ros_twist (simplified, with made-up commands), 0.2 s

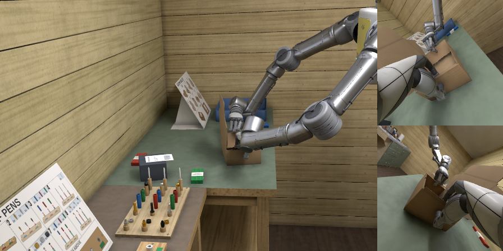R 640 -180 49, 10 51 -86, -7 86 50, 6, tips 17 36 121, 18 67 123, 7 50 71, -11 45 65. L 594 40 43, 15 -21 -97, -29 93 -24, 0, tips 18 -41 120, 19 -63 122, 7 -49 67, -11 -47 60. Base. Camera 500 1900 720, 17 -95 -27, -99 -16 -5

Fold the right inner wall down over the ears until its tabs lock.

right_twist: {linear: {x: -0.001, y: -0.003, z: -0.012}, angular: {x: -0.53, y: 0.04, z: 0.05}}
right_gripper: {position: 0.000}
right_thumb: {thumb_x: 0.003, thumb_y: 0.008, thumb_z: -0.002}
right_index: {index_x: 0.000, index_y: -0.006, index_z: -0.001}
right_middle: {middle_x: 0.000, middle_y: 0.000, middle_z: 0.000}
right_ring: {ring_x: 0.000, ring_y: 0.000, ring_z: 0.000}
left_twist: {linear: {x: 0.000, y: 0.000, z: 0.000}, angular: {x: 0.00, y: 0.00, z: 0.00}}
left_gripper: {position: 0.000}
left_thumb: {thumb_x: 0.000, thumb_y: 0.000, thumb_z: 0.000}
left_index: {index_x: 0.000, index_y: 0.000, index_z: 0.000}
left_middle: {middle_x: 0.000, middle_y: 0.000, middle_z: 0.000}
left_ring: {ring_x: 0.000, ring_y: 0.000, ring_z: 0.000}
cmd_vel: {linear: {x: 0.000, y: 0.000}, angular: {z: 0.00}}
